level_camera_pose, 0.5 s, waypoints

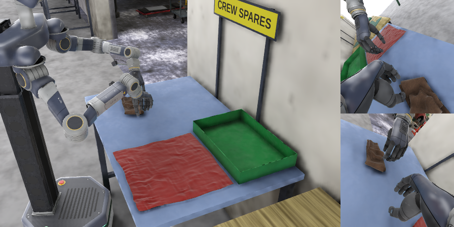R -166 804 1381, 0 100 1, 34 -1 94, 40, tips 15 19 124, 21 74 125, 4 74 125, -12 75 122, -28 77 109. L -214 827 1573, 0 100 0, -20 0 98, 36, tips 15 -21 124, 21 -72 126, 4 -72 125, -13 -73 122, -28 -74 109. Base. Camera 1724, -1 51 86, 100 2 0
R458701595500600501534499594040t500500500i500500500m500500500r500500500l500500500 L447707643500600500480500598036t500500500i500500500m500500500r500500500l500500500 B500500500

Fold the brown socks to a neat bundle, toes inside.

R459701594500600500536500593040 L447707642500600500481500598036i501500500
